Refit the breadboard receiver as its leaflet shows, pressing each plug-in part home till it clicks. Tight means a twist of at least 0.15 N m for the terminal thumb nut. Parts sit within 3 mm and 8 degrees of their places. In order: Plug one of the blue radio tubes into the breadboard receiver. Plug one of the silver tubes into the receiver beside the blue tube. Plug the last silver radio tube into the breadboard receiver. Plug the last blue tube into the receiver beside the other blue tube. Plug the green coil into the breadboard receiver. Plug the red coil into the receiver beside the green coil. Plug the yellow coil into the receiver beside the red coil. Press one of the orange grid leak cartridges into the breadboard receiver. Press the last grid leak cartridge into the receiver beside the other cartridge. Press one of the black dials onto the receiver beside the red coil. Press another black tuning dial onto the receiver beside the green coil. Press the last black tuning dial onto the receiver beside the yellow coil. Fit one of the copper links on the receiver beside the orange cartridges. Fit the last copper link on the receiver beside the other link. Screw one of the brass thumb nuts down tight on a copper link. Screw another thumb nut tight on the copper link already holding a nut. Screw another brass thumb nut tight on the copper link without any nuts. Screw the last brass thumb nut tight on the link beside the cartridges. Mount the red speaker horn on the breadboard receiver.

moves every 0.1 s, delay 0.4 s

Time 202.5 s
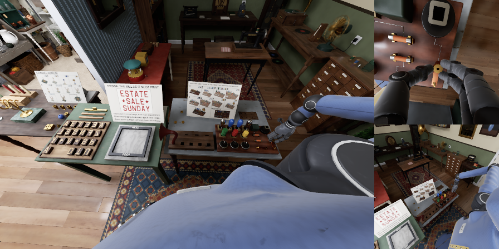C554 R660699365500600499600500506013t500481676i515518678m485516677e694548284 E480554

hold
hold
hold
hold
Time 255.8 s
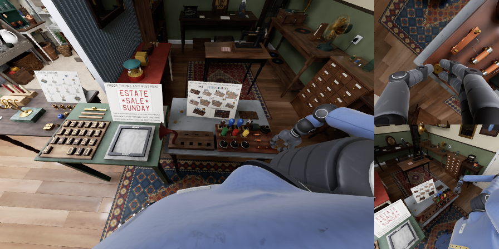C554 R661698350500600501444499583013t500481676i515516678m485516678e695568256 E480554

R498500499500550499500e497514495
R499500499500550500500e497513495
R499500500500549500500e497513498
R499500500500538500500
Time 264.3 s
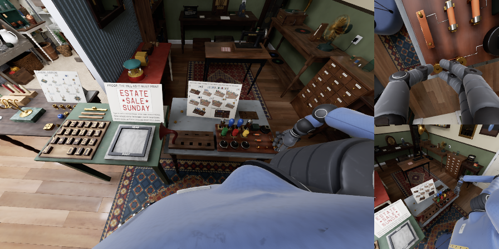C554 R660698350500600500547500588012t500482676i515516678m485516678e694571256 E480554

R500500498500500499500
hold
hold
R500499498t500504499i500498499m500497499
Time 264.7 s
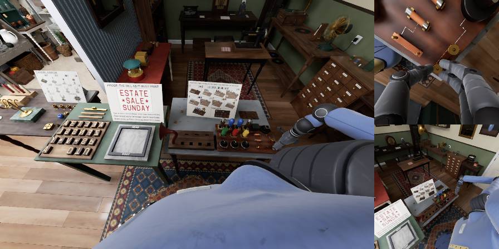C554 R660698350500600500586500551012t500481676i515516678m485516678e694574255 E480554

R500499498500498500500t500499500i500499500m500499500e502489504
R500499498500489500500t500498500i500502500m500502500e504479508
R500499498500479500500t500497500i500503500m500503500
R500499498500475500500t500497500i500504500m500505500
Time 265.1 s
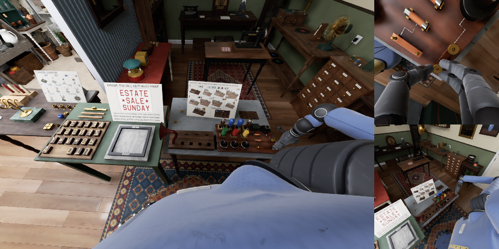C554 R660698350501600500586499551012t500481677i515515678m485516678e694574255 E480554

R500500499500473500500t500497500e501494503
R500500499500465500500t500499500i500502500
R500500499500456500500e501492504
R500500499500451500500
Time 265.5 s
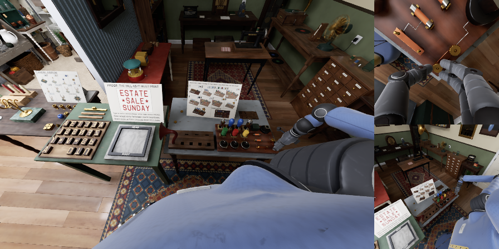C554 R660698350500600500578500563016t500479677i515518678m485517678e695568257 E480554

R500500500500451500500i500501500m500501500e501492505
R500500500500451500500
R500500500500450500500e501492505
R500500500500450500500
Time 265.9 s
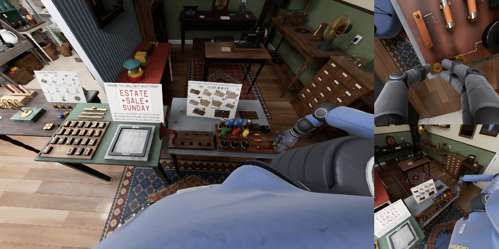C554 R660698350500600500537500593022t500477677i515521679m485521678e695565259 E480554

R500500501500450500500e501490507
R500500501500450500500
R500500500500451500500e501492504
R500500500500451500500
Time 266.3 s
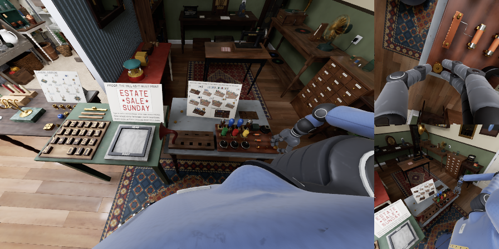C554 R661698350500600500465500594023t500477677i515522679m485522679e696561261 E480554

R499500500500451501500e500493507
R499500500500450500500
R499500501501451500500e500493505
R499500501501450500500
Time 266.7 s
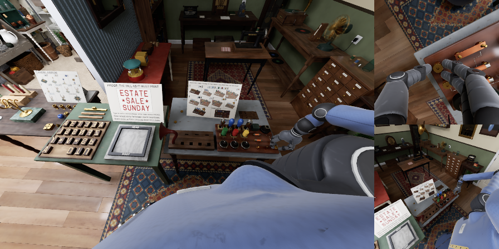C554 R661698350500600500411500546023t500477677i515522679m485522679e696556264 E480554

R499500500500450500500e500494506
R498500500500450500500
R498500501500451500500e500494507
R498500500500450500500
